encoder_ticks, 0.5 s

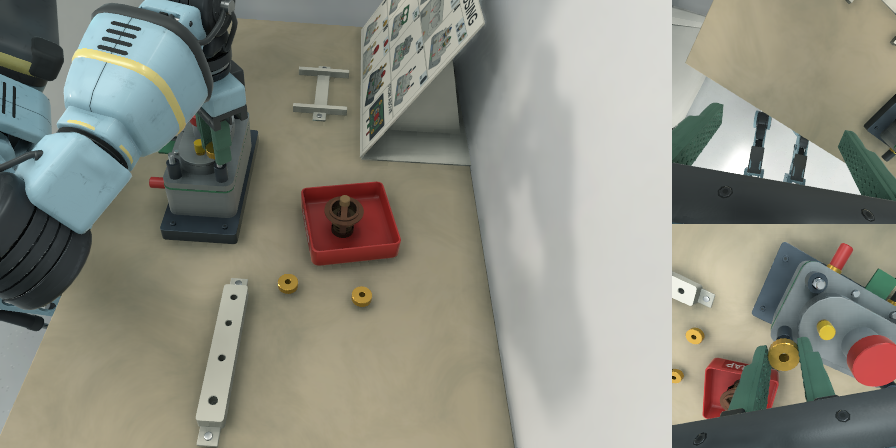R joints -7 113 72 117 117 -106 -148, 405 -344 146, 1 -1 -100, -30 95 -1, 26. L joints 155 20 -79 85 -62 112 -107, 471 82 233, 0 0 -100, 0 -100 0, 110. Torso joints 273. Base. Camera 337 -944 661, 26 61 -75, 94 -33 5
1973,3328,2867,3374,3384,842,367,26,3811,2281,1152,3014,1339,3325,829,110,273,0,0,2048

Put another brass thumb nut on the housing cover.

1951,3315,2867,3393,3369,861,172,0,3810,2281,1152,3015,1339,3324,829,110,273,0,0,2048
